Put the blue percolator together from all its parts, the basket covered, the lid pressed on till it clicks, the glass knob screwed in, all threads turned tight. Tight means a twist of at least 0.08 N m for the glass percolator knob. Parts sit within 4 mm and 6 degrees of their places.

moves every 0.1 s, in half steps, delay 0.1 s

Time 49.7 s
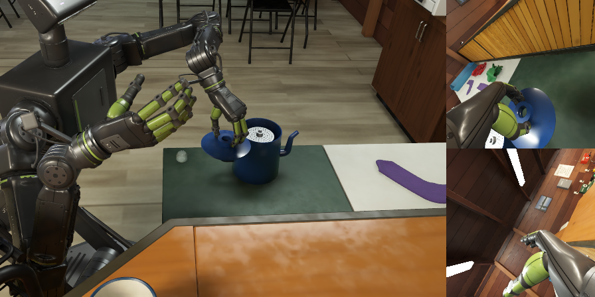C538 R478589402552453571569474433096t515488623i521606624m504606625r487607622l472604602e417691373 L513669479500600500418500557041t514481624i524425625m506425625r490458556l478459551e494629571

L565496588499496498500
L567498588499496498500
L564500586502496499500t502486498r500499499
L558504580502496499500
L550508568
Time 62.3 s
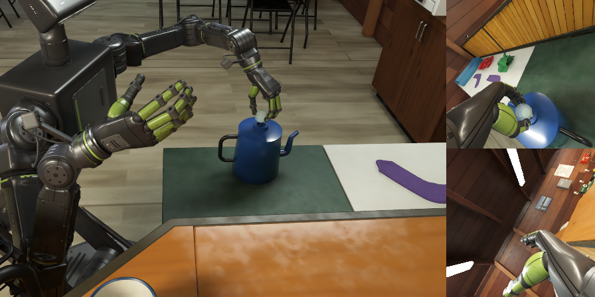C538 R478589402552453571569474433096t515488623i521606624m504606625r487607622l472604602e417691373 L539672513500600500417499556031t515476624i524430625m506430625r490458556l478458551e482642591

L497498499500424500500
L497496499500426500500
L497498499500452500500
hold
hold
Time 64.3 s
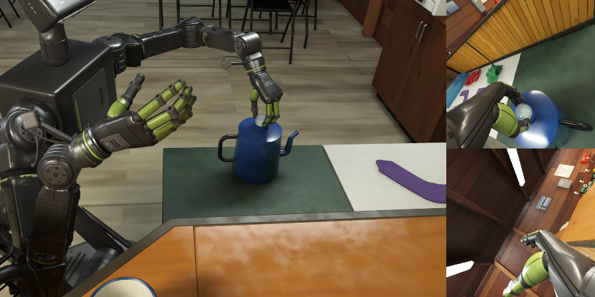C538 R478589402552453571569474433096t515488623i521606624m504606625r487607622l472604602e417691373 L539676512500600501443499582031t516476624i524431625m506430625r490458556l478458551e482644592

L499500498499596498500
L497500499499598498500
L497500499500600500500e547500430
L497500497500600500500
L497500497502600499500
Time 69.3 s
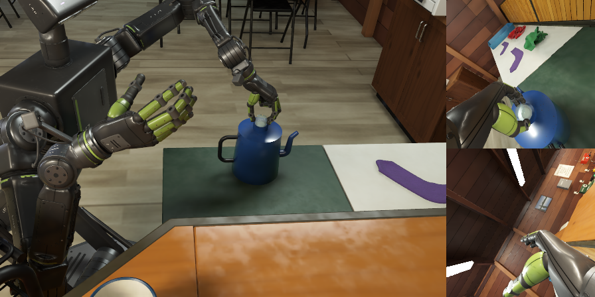C538 R478589402552453571569474433096t515488623i521606624m504606625r487607622l472604602e417691373 L539676512500600500400500504033t515476625i524429626m506427626r490460566l478461560e482613582

L498498501500550500500t501488497i499509498m500509497r500500497
L498498501500578500500t501487497m500509497l501500497
L499496503499584498500t501487497r500500497
L499496503499582498500r500500497l501500497
L499496503499580498500r500500497
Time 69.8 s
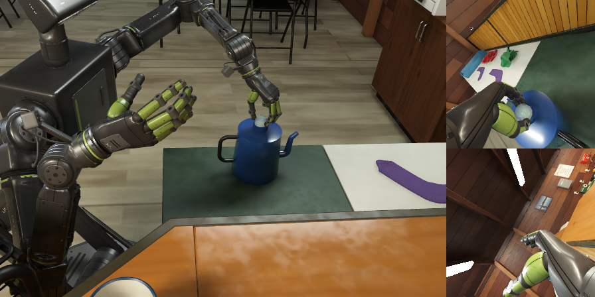C538 R478589402552453571569474433096t515488623i521606624m504606625r487607622l472604602e417691373 L539676512499600501417499556031t515476624i524430626m506429625r490460563l479461557e479619589

L499498503499580498500i499508498r500500497l500500498e512546504
L501498502499582498500r500500497l500500498
L501498502500586500500
L499498503500588500500r500499498l500499498
L498498501500592500500
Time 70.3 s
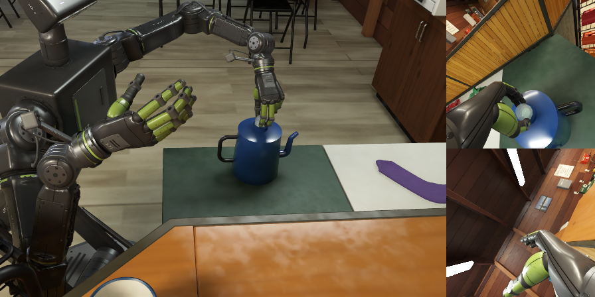C538 R478589402552453571569474433096t515488623i521606624m504606625r487607622l472604602e417691373 L539676512499600501481499598031t516476624i524430625m507429625r490460559l479460553e483629589

L498500501500598500500e549514431
L498500501500600500500r500499499l500499499
L497500499499600498500e548502409
L496500499502600499500
L496500499502596499500t499486497m500507498r499499499l500499499
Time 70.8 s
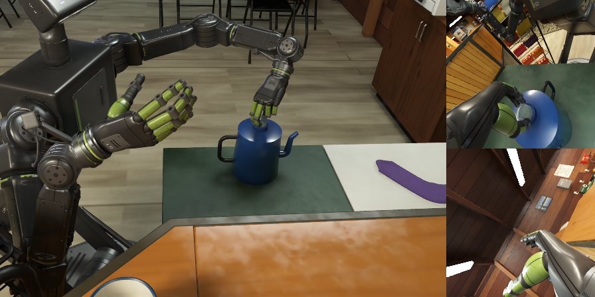C538 R478589402552453571569474433096t515488623i521606624m504606625r487607622l472604602e417691373 L539676512501600500565500576031t516476624i524430625m506430625r490459557l478459552e495633571

L496500499502580499500
L496500499502564499500e516488432
L496500499502558499500r500499499e508462434
L496500499504560499500e500446430
L496498499504560499500e495444428
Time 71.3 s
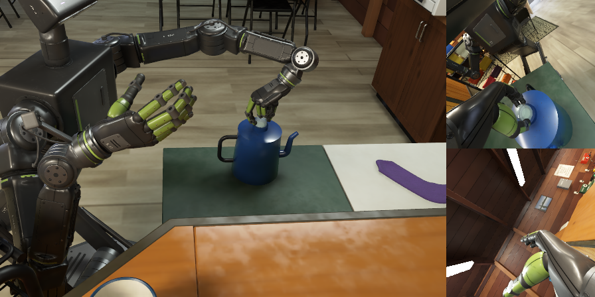C538 R478589402552453571569474433096t515488623i521606624m504606625r487607622l472604602e417691373 L539676512501600499598500519031t516477624i524431625m507430625r490458556l478458551e500629551

L497498499502560499500e490450430
L497498499502554499500t499491498i499504499m500503499e491468446
L496498501502536499500t500499500i500501500m500501500
L496498501502520499500t500502500i500498500m500498500e496492482
Lt500504500i500496500m500496500
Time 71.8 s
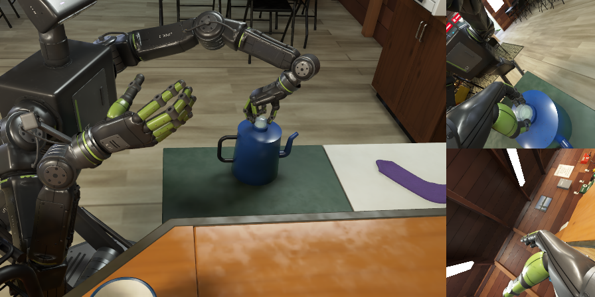C538 R478589402552453571569474433096t515488623i521606624m504606625r487607622l472604602e417691373 L539676512500600499597500476033t516478624i524430625m507430625r490457556l478458551e499619538

L499498503502486499500t499507500i500492500m500492500r500501502l500501501
L497498503502446499500i500493500l500500503e508524537
L497500505500414500500t499504500r500502506l500501504e511538572
L498500507499400503500r500501504l501502506e502536590
L500498506499398503500
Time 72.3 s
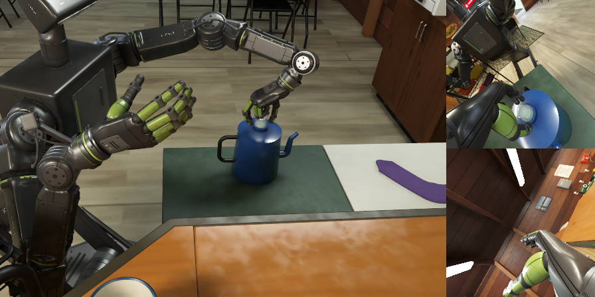C538 R478589401552453571569474433096t515488623i521606624m504606625r487607622l472604602e417691373 L539676511501600500598499518048t515485624i524422625m507422625r490459560l478459554e500622545

L499496503500400500500r500500502l500501502e480512599
L498496501500400500500r500500502l500500502e470516607
L498496501500400500500r500500502
L499496503500398500500r500500502
L499496503497400499500r500500502
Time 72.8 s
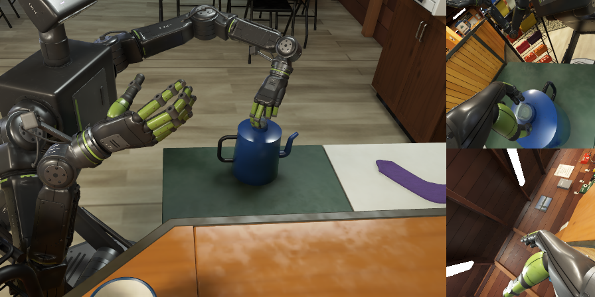C538 R478589402552453571569474433096t515488623i521606624m504606625r487607622l472604602e417691373 L539676512500600502544499590049t515485624i524422625m507422625r490459563l478460559e493626571

L498498501497402499500r500500502l501501501e447478570
L498498501498406501500r500500502
L497496499498410501500
L497496497500418500500e466454518
L497496497500424500500
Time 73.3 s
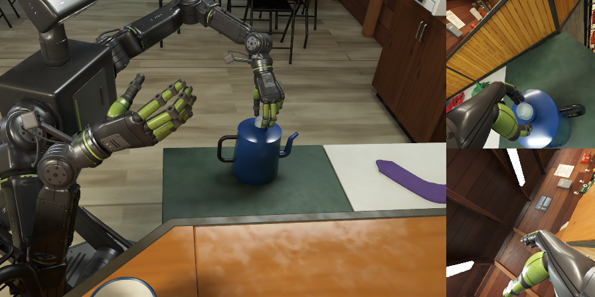C538 R478589402552453571569474433096t515488623i521606624m504606625r487607622l472604602e417691373 L539676512499600501458499591049t515485624i524422625m507422625r490460566l479461560e481620588

L496496499498428501500
L496498499498432501500e489462487
L497498499501434502500e504486486
L498500501501428502500t500497500i500501500m500501500e517506486
L498500501501418502500t500493499i499503500m499503499r500500499l500500498e529518480
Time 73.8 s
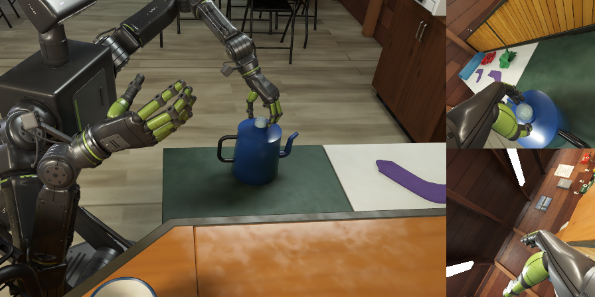C538 R478589402552453571569474433096t515488623i521606624m504606625r487607622l472604602e417691373 L539676512499600501415499552049t515485624i524422625m507422625r490460566l479461560e477610586

L500498500500422500500t500498500i500501500m500501500r500501500l500500499e534524474
L500496500499452498500t500493499i500504499m500504499r500500499
Lt500501500i500501500m500501500r500500501l500500501
hold
Lm500499501
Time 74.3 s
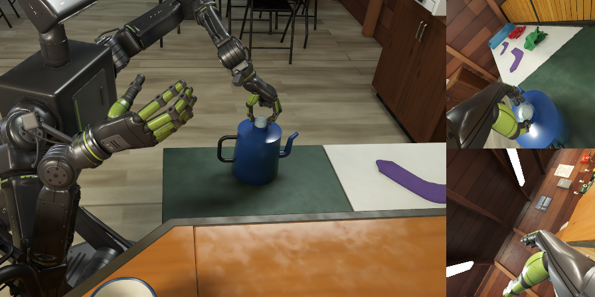C538 R478589402552453571569474433096t515488623i521606624m504606625r487607622l472604602e417691373 L539676512500600500400500504039t515480624i524425625m506425625r490460566l479461559e482613582

hold
Lt500499500i500502500m500502500
L497498499t500496500i500505500m500505500
L496498495m500505500
L494498496t500496500i500505500m500505500
Lt500497500i500499500m500500499
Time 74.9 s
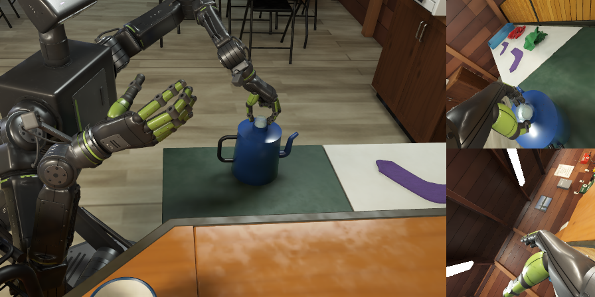C538 R478589402552453571569474433096t515488623i521606624m504606625r487607622l472604602e417691373 L539676511500600500400500504036t515479624i524428625m506428625r490460566l478461560e482613582

Lt500497501i500499500
L496500499500502500500t500497501
L498500501500528500500t500496500m500500501
L498500501500566500500t500498499i500502500m500501500r500500499
L499498503499584498500t500493498i500504499m500504499r500500498l500500499
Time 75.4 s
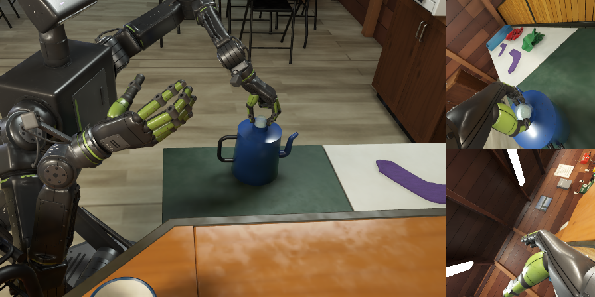C538 R478589402552453571569474433096t515488623i521606624m504606625r487607622l472604602e417691373 L538676511500600500400500507034t515476625i524427625m506426625r490460566l478461560e482614583

L501498504499584498500t500488497i499506499m500507498r500500497l501500497
L501498504499580498500t500486497i499506499m500508498r500500497
L503498501499578498500r500500497l501499497e504546513
L503498501499578498500t500486496r500500497l501499497e516560503
L501500502500584500500r500500497e526566489
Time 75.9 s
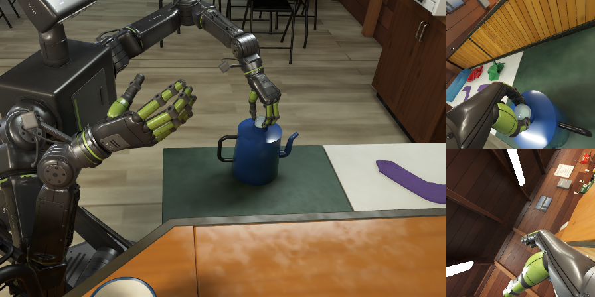C538 R478589402552453571569474433096t515488623i521606624m504606625r487607622l472604602e417691373 L538677511499600501437499577031t516475624i523430625m506428625r490460563l479461557e479624591

L501500502500592500500t499486496r500500497l500500498
L500502500498600501500r500500497l500500498
L499502498498602501500
L497502497500602500500r500499498l500499498
L497504497500602500500
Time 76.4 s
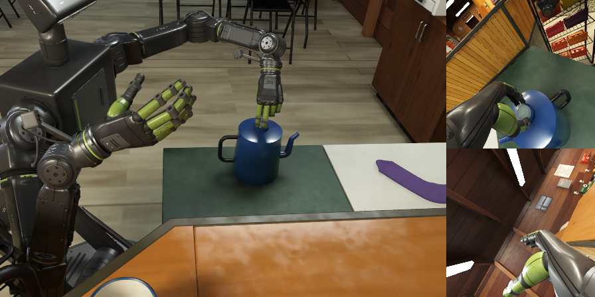C538 R478589402552453571569474433096t515488623i521606624m504606625r487607622l472604602e417691373 L539677512500600501518499598030t517475624i523430625m506428625r490460559l479460553e489636582

L496504495500580500500
L496502493500540500500t498486497i500504499r499499499l500499499
hold
L494502502503502501500
Lr500499499
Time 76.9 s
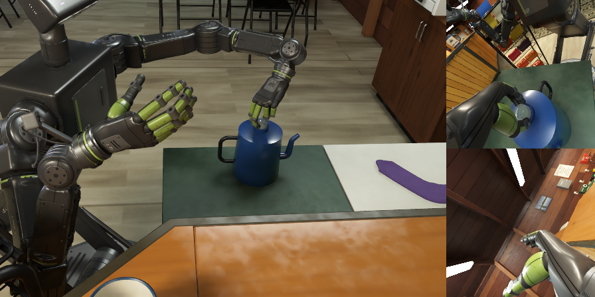C538 R478589402552453571569474433096t515488623i521606624m504606625r487607622l472604602e417691373 L539677511501600499567500574030t516475624i524431625m506428625r490459557l478459551e497637568

L496502499
L496504499503508501500
L496506499503520501500e512494473
L496508499501530504500
L496508499501534502500
